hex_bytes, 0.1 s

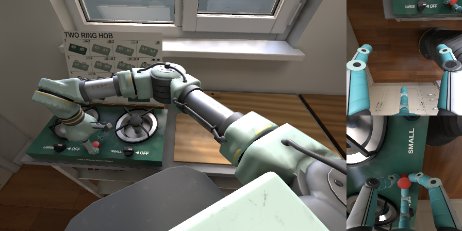R -285 484 280, 1 100 0, -56 0 -83, 25, tips 0 -20 146, 18 9 146, -17 12 146. L -500 274 119, 0 100 0, 90 0 43, 142, tips 0 82 147, 71 -41 147, -71 -41 147. Base. Head -25 49. Camera 560, 0 75 66, 100 0 0

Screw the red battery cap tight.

8008008008008028EEEE8800800800800800800800800800800800800800800800000800800800800800800800800800800800800800800
